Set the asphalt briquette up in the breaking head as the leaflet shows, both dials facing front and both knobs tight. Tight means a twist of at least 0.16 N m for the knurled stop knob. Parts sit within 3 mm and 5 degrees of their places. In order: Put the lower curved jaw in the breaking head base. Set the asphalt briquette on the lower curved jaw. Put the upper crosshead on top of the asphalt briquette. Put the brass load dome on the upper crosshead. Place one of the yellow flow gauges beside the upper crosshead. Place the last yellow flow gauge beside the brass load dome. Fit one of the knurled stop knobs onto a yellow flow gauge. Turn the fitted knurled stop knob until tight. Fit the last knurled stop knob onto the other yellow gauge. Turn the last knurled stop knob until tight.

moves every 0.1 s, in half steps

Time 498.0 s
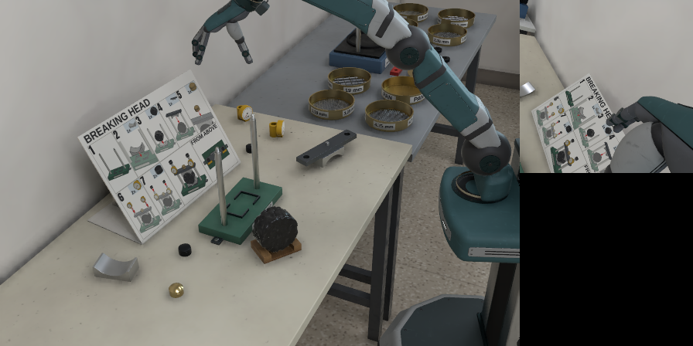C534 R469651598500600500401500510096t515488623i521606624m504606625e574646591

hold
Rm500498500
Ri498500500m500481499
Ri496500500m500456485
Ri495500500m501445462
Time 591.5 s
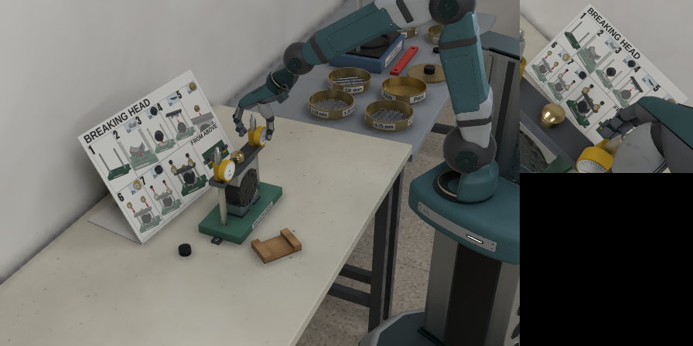C534 R485703602498600496409500541055t515512624i521582626m504582625e588612568

R499472498
R500446500
R501428504
R502426512500502500500t500505500i500495500m500495500
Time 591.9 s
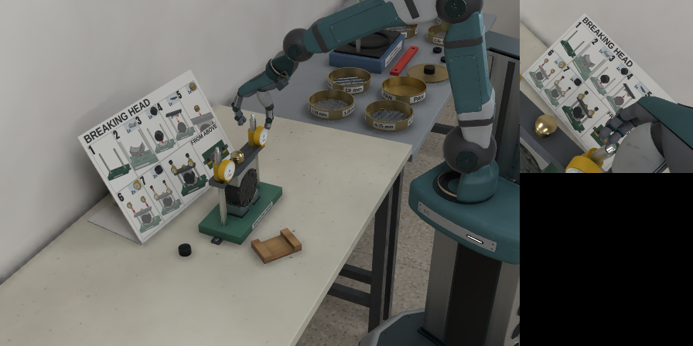C534 R485693602498600496409500541055t515512624i521582626m504582625e592611566

R506476540499508498500
R511530573501514497500m500495500
R511558590502516499500t500504499i500497499m500499499
R514564593502516499500t500499500i500499500m501500500
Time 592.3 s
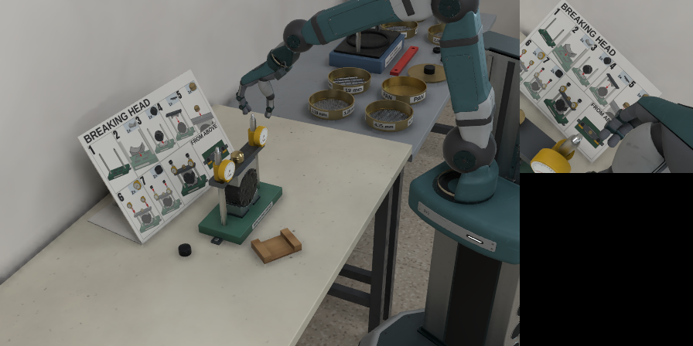C534 R487695615498600496413501549045t515517624i521576626m504577625e589612569

R515564590502516499500t499500500m500499500
R516566592502516499500
R514566593504514501500t500501500m500499500
R509566590504512501500
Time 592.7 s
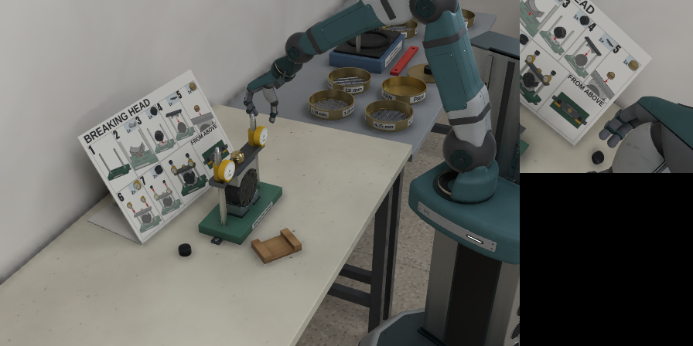C534 R489709634499600497419500559045t515517624i521576626m504576625e581616578

R499572587502510499500
R488578581502508499500
R474580571
R464580560504502501500
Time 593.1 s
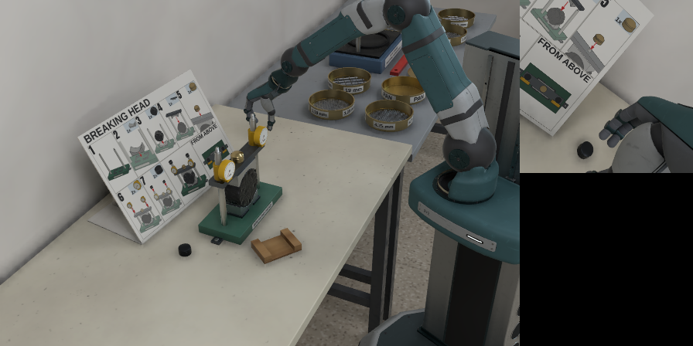C534 R486725651500600498423501564044t515517624i521576626m504576625e569624590

R458576549
R460562537502498499500
R476538521
R488518508
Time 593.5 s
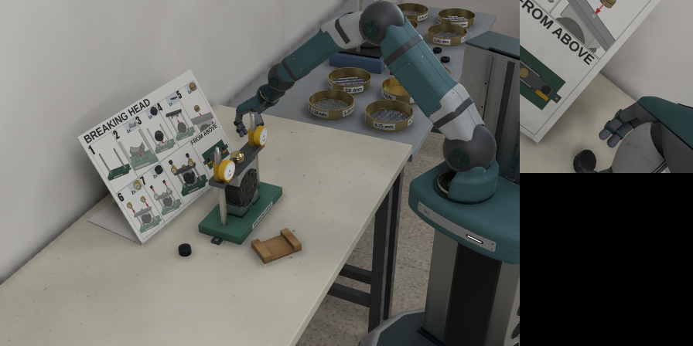C534 R479739659501600499422501563044t515517624i521576626m504576625e559635599

R497506503
hold
hold
hold
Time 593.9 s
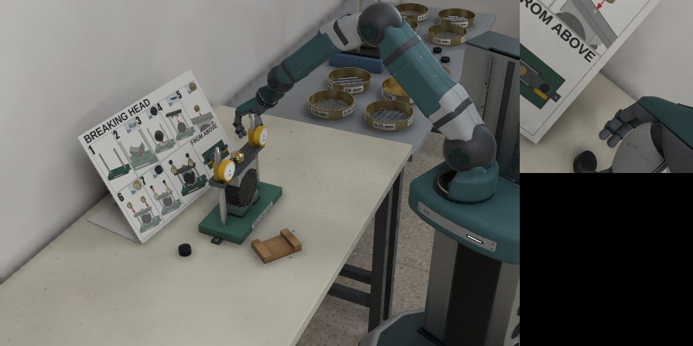C534 R478739659500600500422500563044t515517624i521576626m504576625e559635599

R500522500
R500542500t500505500i500494499m500495500
R498544501
R500534500i500494500m500495500
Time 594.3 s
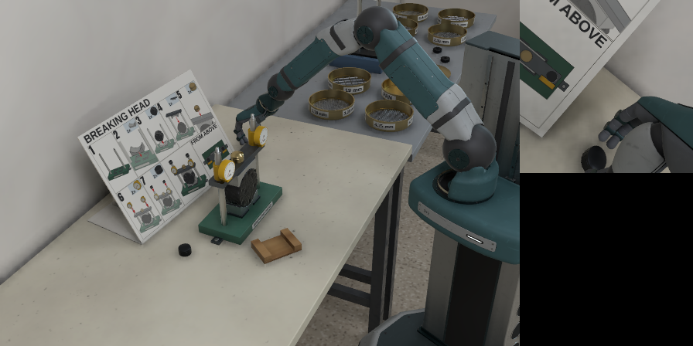C534 R478746659500600500422500563037t515521624i521572625m504573625e556639601

R500518500t500504500i500496500m500495500
Rt500504500i500496500m500495500
R500500500t500504500i500495500m500495500
Rt500504500i500496500m500495500
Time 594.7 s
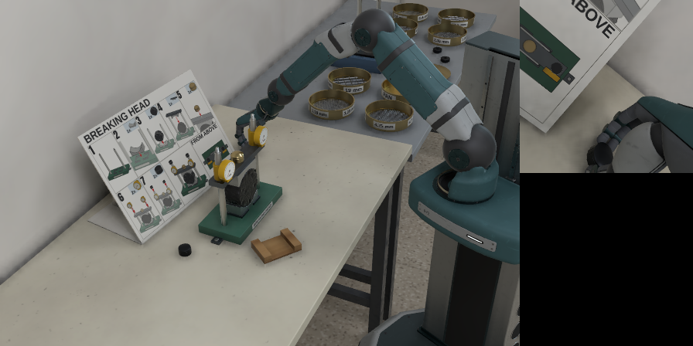C534 R478749659500600500422500563027t515525624i521567625m504567625e556640602

Rt500504500i500496500m500495500
Rt500501500i500499500m499500500
Rt500506498i500497499m500499499
Rt501512497i499493498m500498499
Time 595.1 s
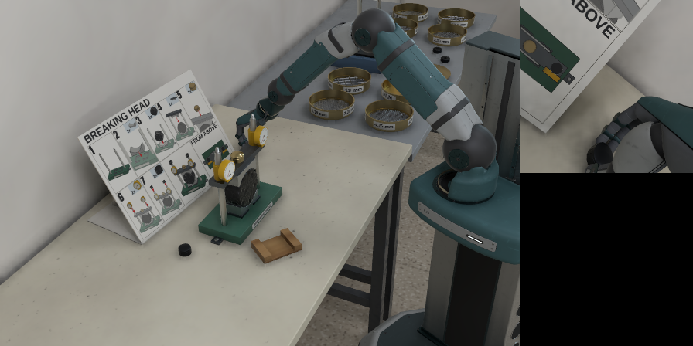C534 R478749659500600500422500563024t515526624i521565625m504565625e556640602

R499496498t501515496i499491497m500496498
R501476496m500495498
R501452491i500490497
R504436475500496500500t501511497i500492498
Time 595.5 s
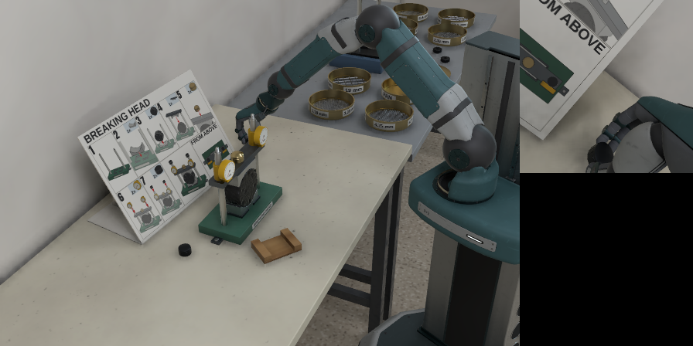C534 R478742658500600500422500563022t515527624i521564625m504565625e557637600

R505428456500494500500
R506422440500492500500t501512497
R507420430500490500500t501514497i499491498
R506420428500490500500
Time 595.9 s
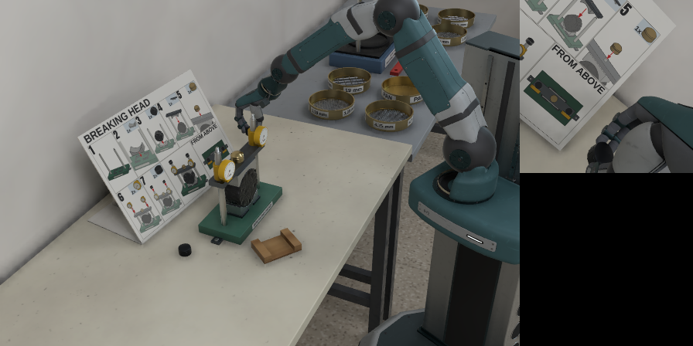C534 R480724645499600501418499557022t515527624i521565625m504565625e566626590

R506420428499490498500
R504420428499488498500i499490497
R506418426499488498500
R506418426497488499500
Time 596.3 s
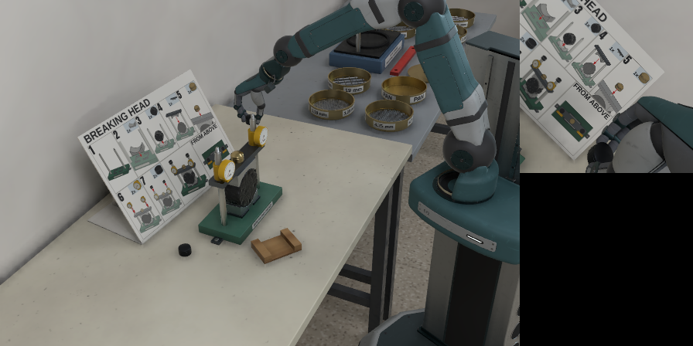C534 R481707629500600501413499550022t515527624i521564626m504565625e576617579

R506420426497488499500
R504420427500488500500
R504418427500488500500
R506418426497488499500
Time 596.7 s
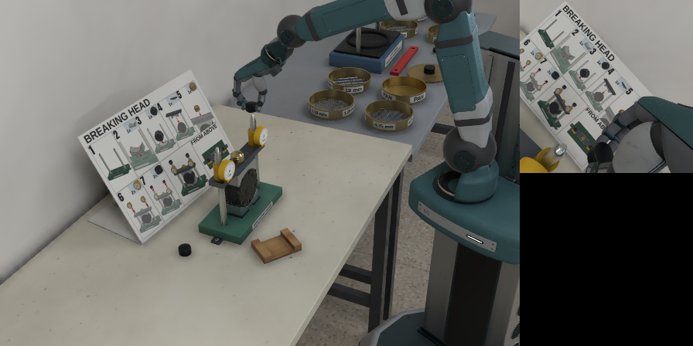C534 R483689614499600501409499542022t515527624i521564625m504565625e587613570

R504426427499488498500
R502468440500488500500
R502510457500492500500
R498520477
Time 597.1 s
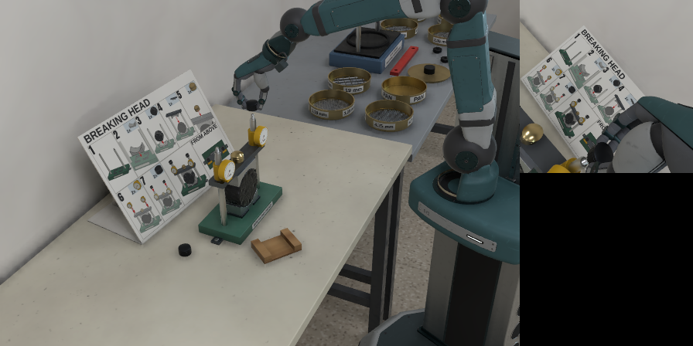C534 R484684603499600500406499535022t515527624i521564625m504565625e593611566

R497512492
Rt500513496
hold
hold
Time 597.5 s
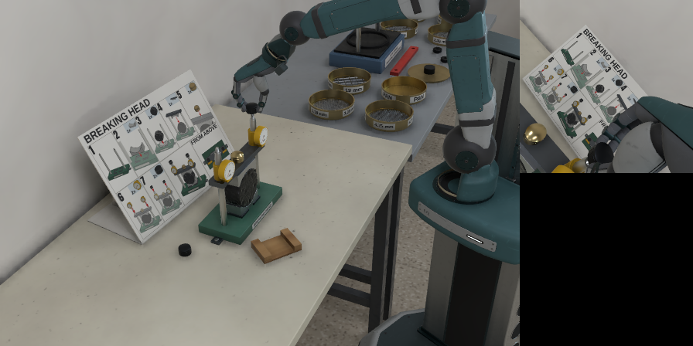C534 R484685603499600500406499535022t515527624i521564625m504565625e593611566

R499500498498502501500
R499502498
R499502498498504501500
R499504498496504501500
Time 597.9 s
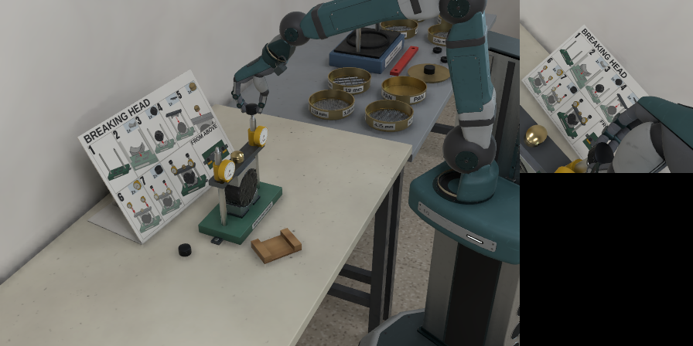C534 R483686602499600498407499537022t514527624i521564625m504565625e593611566

R500508500
R500512500
R500516500
R502514499
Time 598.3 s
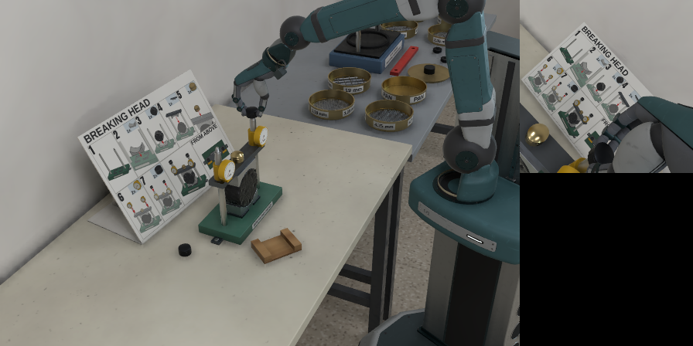C534 R483688602499600498407499538022t514527624i521564625m504565625e592611566

R500510500
R500506500
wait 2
Rt502510498i500493498m501497499
Rt501503500i500498500m500499500
Rt500499500i500501500m500501500
Rt500497500i500503500m500503500
